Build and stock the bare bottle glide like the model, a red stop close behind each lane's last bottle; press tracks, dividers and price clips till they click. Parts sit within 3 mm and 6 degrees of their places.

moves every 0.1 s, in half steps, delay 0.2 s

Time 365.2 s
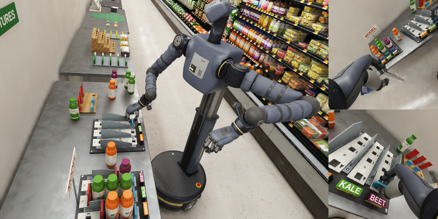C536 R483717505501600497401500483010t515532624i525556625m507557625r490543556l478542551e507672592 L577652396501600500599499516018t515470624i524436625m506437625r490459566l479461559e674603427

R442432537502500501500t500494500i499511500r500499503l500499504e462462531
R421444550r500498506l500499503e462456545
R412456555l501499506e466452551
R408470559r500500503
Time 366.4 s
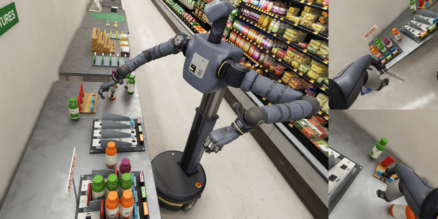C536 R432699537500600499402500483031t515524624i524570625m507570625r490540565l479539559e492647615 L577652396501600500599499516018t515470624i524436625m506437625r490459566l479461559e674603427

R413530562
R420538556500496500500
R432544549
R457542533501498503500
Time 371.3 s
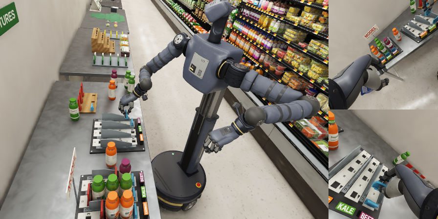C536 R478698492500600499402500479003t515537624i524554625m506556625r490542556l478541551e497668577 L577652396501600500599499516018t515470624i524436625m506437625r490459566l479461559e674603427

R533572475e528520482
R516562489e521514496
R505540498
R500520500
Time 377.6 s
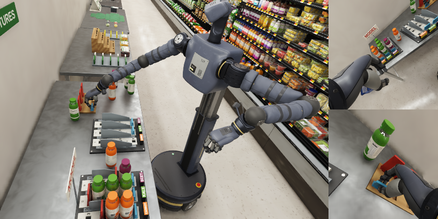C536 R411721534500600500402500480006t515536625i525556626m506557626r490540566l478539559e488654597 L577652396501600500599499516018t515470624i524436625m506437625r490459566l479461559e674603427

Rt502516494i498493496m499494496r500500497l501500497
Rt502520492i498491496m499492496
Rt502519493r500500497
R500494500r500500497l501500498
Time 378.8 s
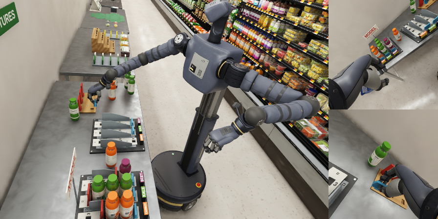C536 R422702524500600500402500480003t514537624i524555625m506556625r491540558l479540553e486651599 L577652396501600500599499516018t515470624i524436625m506437625r490459566l479461559e674603427

R572474423
R574486419
R575498420501496498500r500501499l500501499
R574504419e506520437
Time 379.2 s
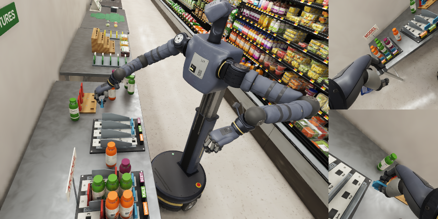C536 R437694508499600500402499479003t514537624i524555625m506556625r490541557l478541552e486655589 L577652396501600500599499516018t515470624i524436625m506437625r490459566l479461559e674603427

R576508422e512520435
R579508426r500502499e517522433
R584510430e522524435
R587508434e527524435
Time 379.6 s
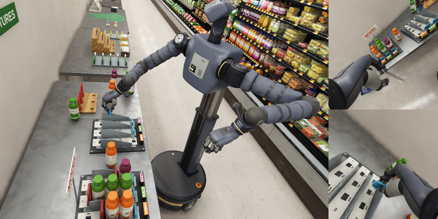C536 R453695492500600500403500477003t514537624i524555625m506556625r490542556l478542551e489660575 L577652396501600500599499516018t515470624i524436625m506437625r490459566l479461559e674603427

R591510438e532522438
R592512442498502499500e537522438
R590522446498504499500e540522441
R586536451500504500500
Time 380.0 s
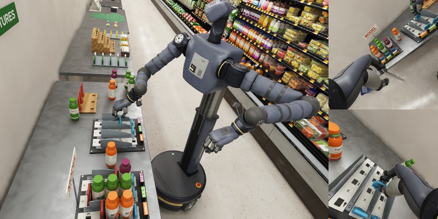C536 R472697477500600500403500477003t514537624i524555625m506556625r490543556l478542551e496665562 L577652396501600500599499516018t515470624i524436625m506437625r490459566l479461559e674603427

R570554461
R550566472500502500500
R526558485
R509540495
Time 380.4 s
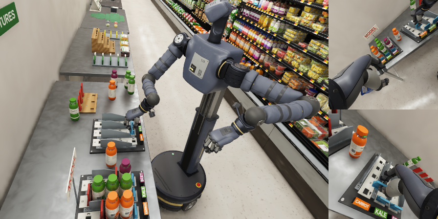C536 R489706468500600500402500480003t514537624i524555625m506556625r490543556l478542551e505670553 L577652396501600500599499516018t515470624i524436625m506437625r490459566l479461559e674603427

R500522500
R499510502
hold
hold
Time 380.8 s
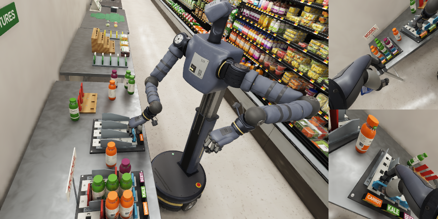C536 R491714467500600500402500480003t514537624i524555625m506556625r490543556l478542551e507671552 L577652396501600500599499516018t515470624i524436625m506437625r490459566l479461559e674603427

hold
R500502500500506500500
R500506500500510500500
R500508500
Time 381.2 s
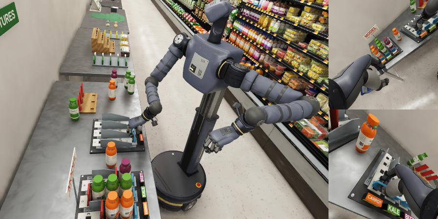C536 R491714467500600500402500482003t514537624i524555625m506556625r490543556l478542551e507671552 L577652396501600500599499516018t515470624i524436625m506437625r490459566l479461559e674603427

R500508500
R500510500
R502514501
R500516500e498498499
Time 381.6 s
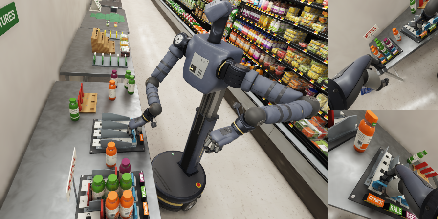C536 R491716466500600500401500484003t514537624i524555625m506556625r490543556l478542551e509672552 L577652396501600500599499516018t515470624i524436625m506437625r490459566l479461559e674603427

R500514500
R499508502
hold
hold
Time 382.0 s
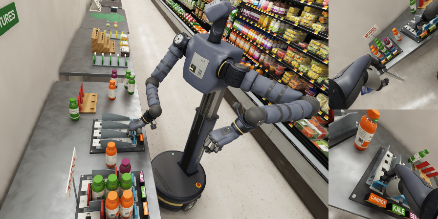C536 R491719466500600500401500484003t514537624i524555625m506556625r490543556l478542551e508671552 L577652396501600500599499516018t515470624i524436625m506437625r490459566l479461559e674603427

R500504500t501509497i499495498m500496498
Rt500499500i500499500m500499500
Rt500498500i500502500m500502500
R500500500t500498500i500503500m500503500
R500478500t500497500i500504500m500504500
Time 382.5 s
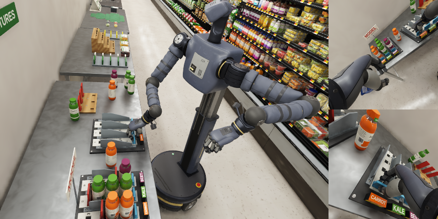C536 R491719467500600500401500484006t514535625i525555626m506556626r490543556l478542551e508671552 L577652396501600500599499516018t515470624i524436625m506437625r490459566l479461559e674603427

R497450503t500493500i500509500m500507500r500499502l500499501
R474434519t501489500i500513500m500511500r500496504l501497503
R450434539i499510500r500499505l500498504
R428450553502498501500r500499503l501499506e449480550
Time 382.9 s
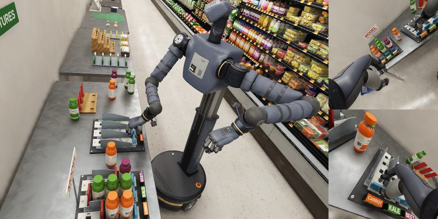C536 R489711468500600500401500484021t514529625i524564626m506564625r490542557l478541552e506670553 L577652396501600501599499516018t515470624i524436625m506437625r490459566l479461559e674603427

R419468562t500499500r500500506l501500505e451478561
R416480565501498498500e457480566
R414482564r500499504l500500502e463478567
R416486565500498500500r500500502
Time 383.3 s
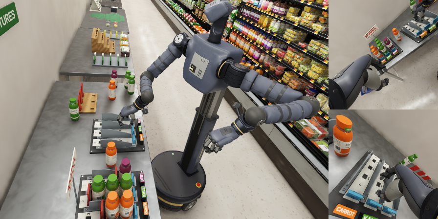C536 R473702480500600500401500483031t515524625i524570626m506570625r490540564l479540558e496666565 L577652396501600500599499516018t515470624i524436625m506437625r490459566l479461559e674603427

R416488565
R417492568
R414492569
R416494570e478470558
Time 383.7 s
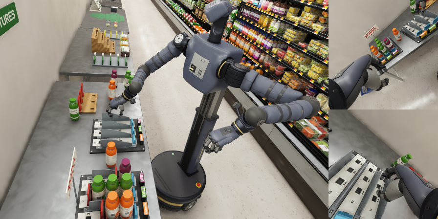C536 R455700494500600500402500482031t515524625i524570626m506570625r490540566l478540559e490661579 L577652396501600501599499516018t515470624i524436625m506437625r490459566l479461559e674603427

R417496568e480468555
R417494568
R417494568
R417494568
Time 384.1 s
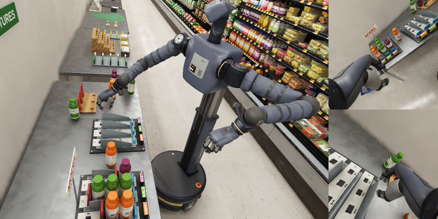C536 R437699509500600500402500482031t515524625i524570626m506570625r490540566l478540559e487655591 L577652396501600500599499516018t515470624i524436625m506437625r490459566l479461559e674603427

R419492569
R418490571
R418488571500500500500
R419488569e487468520
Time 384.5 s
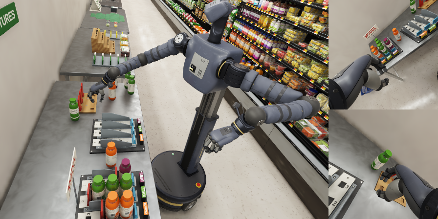C536 R419697524500600500402500482031t515524625i524570626m506570625r490540566l478540559e485650598 L577652396501600500599499516018t515470624i524436625m506437625r490459566l479461559e674603427

R419486569
R419484569
R420488567500498500500
R423496564
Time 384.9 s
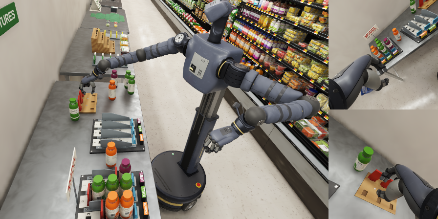C536 R401694538501600500402501482031t515524625i524570626m506570625r490540566l478540559e482643601 L577652396501600500599499516018t515470624i524436625m506437625r490459566l479461559e674603427

R435508556
R458518536
R478522519
R493516506
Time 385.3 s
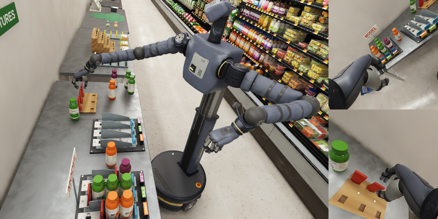C536 R388695550501600500402501481031t515524625i524570626m506570625r490540566l478540559e479641598 L577652396501600500599499516018t515470624i524436625m506437625r490459566l479461559e674603427

R497508503
hold
hold
hold
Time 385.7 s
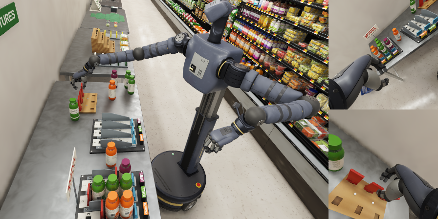C536 R387698551501600500402501481031t515524625i524570626m506570625r490540566l478540559e479641597 L577652396501600500599499516018t515470624i524436625m506437625r490459566l479461559e674603427

R500522500501498503500t500506500i500494500m500495500
R500542500
R503544499t500506500i500494500m500495500
R501530498t500505500i500494500m500495500
R500516500t500504500i500494500m500495500
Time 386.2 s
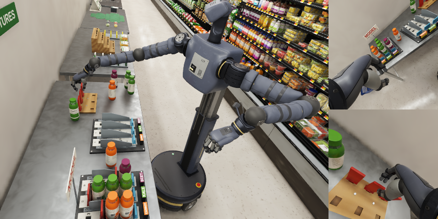C536 R386703551500600501402500480021t515529625i524565626m506565625r490540566l478540559e480643595 L577652396501600500599499516018t515470624i524436625m506437625r490459566l479461559e674603427

Rt500505500i500494500m500495500
Rt500505500i500494500m500495500
Rt500505500i500494500m500495500
Rt500505500i500493500m500494500
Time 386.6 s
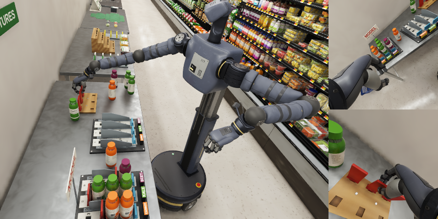C536 R386706551499600501402500480010t515534625i524558626m506560626r490540566l478540559e480644594 L577652396501600500599499516018t515470624i524436625m506437625r490459566l479461559e674603427

Rt500502499i500497499m500499499
Rt501509497i499495498m500497498r500500499
Rt502516494i498494497m499495497r500500497l500500498
Rt502520492i498491496m499492496l501500497
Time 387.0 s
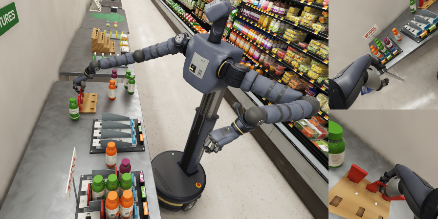C536 R386706551499600501402500480005t515535625i524554626m507557626r490540566l478540559e480644594 L577652396501600500599499516018t515470624i524436625m506437625r490459566l479461559e674603427

Rt502519493r500500497
R500494500i497490496m500491496r500500497l501501498
R500470500l500500498
R500440500r500500497l500500498
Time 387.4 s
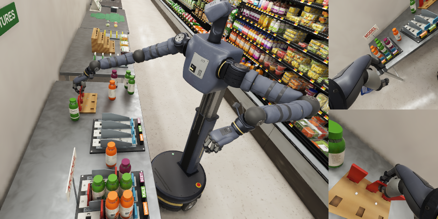C536 R386706551499600501402500480003t515537624i525554626m506556625r490540562l479540556e480644594 L577652396501600500599499516018t515470624i524436625m506437625r490459566l479461559e674603427

R501412498
R505396494m499492496r500500497l500501498e489462526
R508388486e487460520
R512390477498502499500e486464511
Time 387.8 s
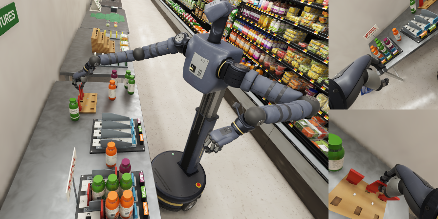C536 R387692550499600501402499480003t515537624i523554626m507556625r491540559l479540554e478639599 L577652396501600500599499516018t515470624i524436625m506437625r490459566l479461559e674603427

R520398461498504499500r499501499l500501498
R529408445501506498500
R540432426501506498500
R548454412500506500500r500501499
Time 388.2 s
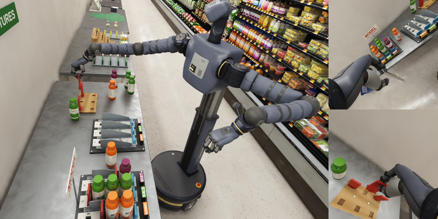C536 R390670544499600500402499482003t515537624i523554626m507556625r490541557l478541552e475632599 L577652396501600500599499516018t515470624i524436625m506437625r490459566l479461559e674603427

R555470406500504500500
R561478407
R567486409499498497500r500502499
R572492414499494497500e496508459
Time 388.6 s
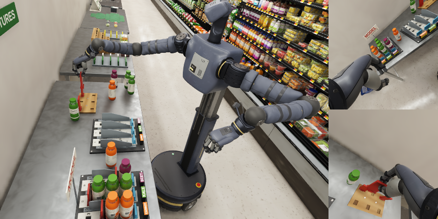C536 R401660526499600500401499486003t515537624i523554626m507556625r490542556l478542551e473633590 L577652396501600500599499516018t515470624i524436625m506437625r490459566l479461559e674603427

R575496415500492500500e497506462
R576498418500490500500
R577500416500490500500
R575500415500492500500
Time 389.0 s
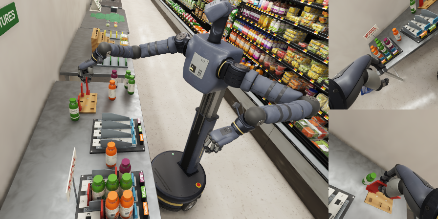C536 R416659507499600500402499482003t515537624i523554626m507556625r490543556l478542551e473635581 L577652396501600500599499516018t515470624i524436625m506437625r490459566l479461559e674603427

R575498415
R575498415499498497500
R573498415
R573502415500502500500e513502422
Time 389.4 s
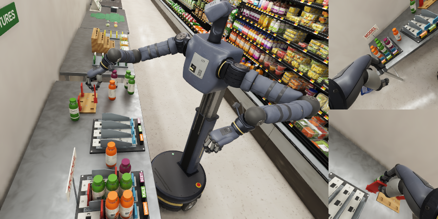C536 R433658489500600500403500477003t515537624i523554626m507556625r490543556l478542551e474638567 L577652396501600500599499516018t515470624i524436625m506437625r490459566l479461559e674603427

R570516417e518504427
R566538422500502500500e526514433
R555564437e530526448
R542586451500502500500e533536466
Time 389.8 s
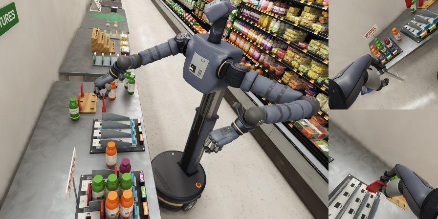C536 R448661471500600500402500478003t515537624i523554626m507556625r490543556l478542551e478640552 L577652396501600500599499516018t515470624i524436625m506437625r490459566l479461559e674603427

R528602467e532540482
R521606479498502499500e530540492
R512604488
R507596494
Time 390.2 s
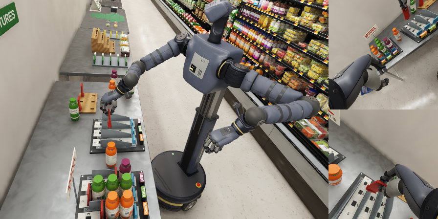C536 R456680461500600500402500479003t515537624i523554626m507556625r490543556l478542551e485648546 L577652396501600500599499516018t515470624i524436625m506437625r490459566l479461559e674603427

R503572497
R501546498
R500522500
R501510503
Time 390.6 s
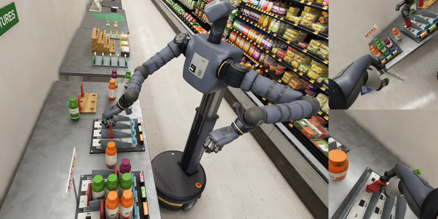C536 R458697460500600500402500480003t515537624i523554626m507556625r490543556l478542551e489653546 L577652396501600500599499516018t515470624i524436625m506437625r490459566l479461559e674603427

hold
hold
hold
R498500499500504500500
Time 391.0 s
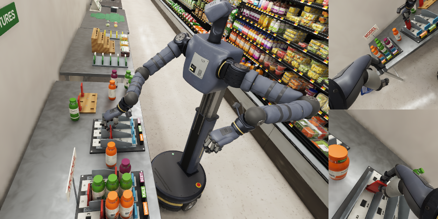C536 R458700460500600499402500480003t515537624i523554626m507556625r490543556l478542551e490654546 L577652396501600500599499516018t515470624i524436625m506437625r490459566l479461559e674603427

R496502500500510500500
R496502500502512501500
R497502501502512501500
R497504501
R499508502
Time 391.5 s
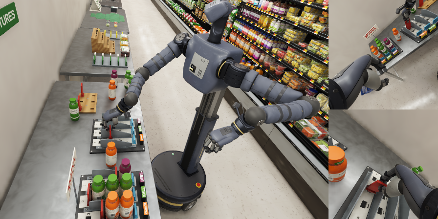C536 R457700460500600500401500486003t515537624i523554626m507556625r490543556l478542551e491654544 L577652396501600500599499516018t515470624i524436625m506437625r490459566l479461559e674603427

R500512500
R500514500
R502510501
R504508502
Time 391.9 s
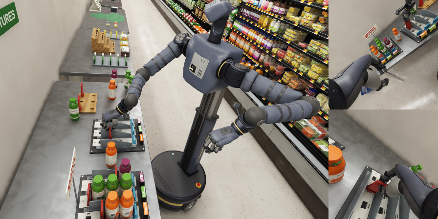C536 R457702460500600500401500488003t515537624i523554626m507556625r490543556l478542551e491654544 L577652396501600500599499516018t515470624i524436625m506437625r490459566l479461559e674603427

R504508500
R502508501
R502506501
Rt503518493
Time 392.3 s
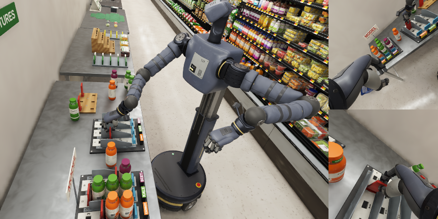C536 R457704460500600500401500488003t515537624i523554626m507556625r490543556l478542551e492655544 L577652396501600500599499516018t515470624i524436625m506437625r490459566l479461559e674603427

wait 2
Rt502513495i499493497m499494497
R500504500t501505499i500497499m500498499
Rt500499500i500501500m500501500
R500500500t500498500i499502500m500502500
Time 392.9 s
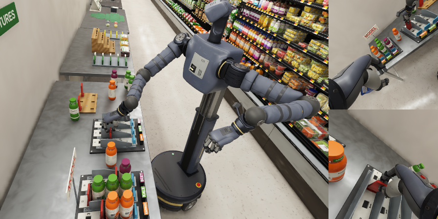C536 R457704460500600500401500488003t515537624i524554626m507556625r490543556l478542551e492655544 L577652396501600500599499516018t515470624i524436625m506437625r490459566l479461559e674603427

R500478500t500497500i500504500m500504500
R494452504t500496500i500505500m500504500e481482507
R475438522500498500500t500489500i500513500m500511500r500498504l500498504e468476523
R452440544500496500500i500512500m500510500r500499503l500499503
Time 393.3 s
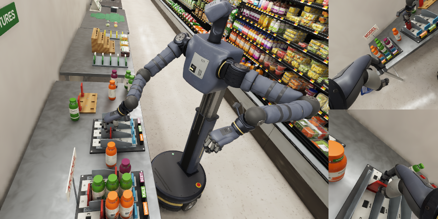C536 R458702460500600500401500488009t515534624i523557626m507559625r490543556l478542551e491654544 L577652396501600501599499516018t515470624i524436625m506437625r490459566l479461559e674603427

R435454561498496499500t500493500r500498507l501498506
R428466568498496499500r500499504
R426476572500496500500r500500504l500500503
R428480573500496500500r500500502l500500502e473480565
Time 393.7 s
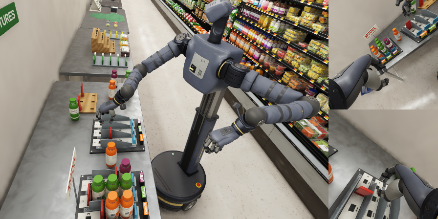C536 R447690470500600500401500486031t515524625i524570626m507569625r490541561l479540556e483650555 L577652396501600501599499516018t515470624i524436625m506437625r490459566l479461559e674603427

R429486576r500500502l500500502e477480566
R429488580e482482564
R433494582r500499501e487486564
R435496582r500499501
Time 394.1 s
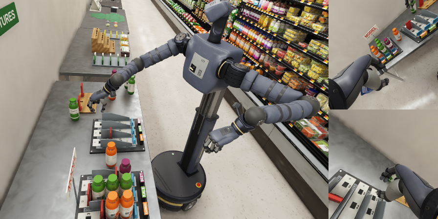C536 R431686485500600499401500484032t515523625i524570626m507570625r490541564l478539559e478646569 L577652396501600501599499516018t515470624i524436625m506437625r490459566l479461559e674603427

R435502582r500499501
R433504582
R432508579
R430512578500498500500
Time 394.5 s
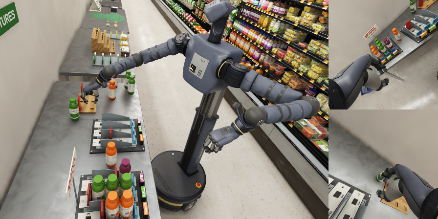C536 R417686503500600499401500484032t515523625i524570626m507570625r490540566l478539559e477644582 L577652396501600500599499516018t515470624i524436625m506437625r490459566l479461559e674603427

R429520576
R429526571500498500500e495486520
R435532563e496488509
R442532555502498501500
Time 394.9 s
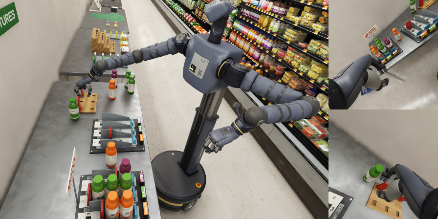C536 R402689519501600499402501482032t515523625i524570626m507570625r490540566l478539559e476641588 L577652396501600500599499516018t515470624i524436625m506437625r490459566l479461559e674603427

R462530536
R481524518499498502500
R492516507
hold
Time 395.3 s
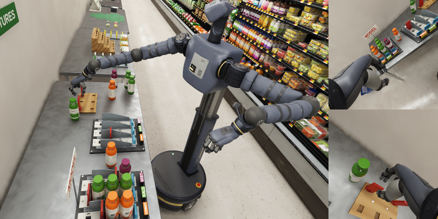C536 R391696529501600500402501481032t515523625i524570626m507570625r490540566l478539559e476640587 L577652396501600500599499516018t515470624i524436625m506437625r490459566l479461559e674603427

R500502500
hold
hold
hold
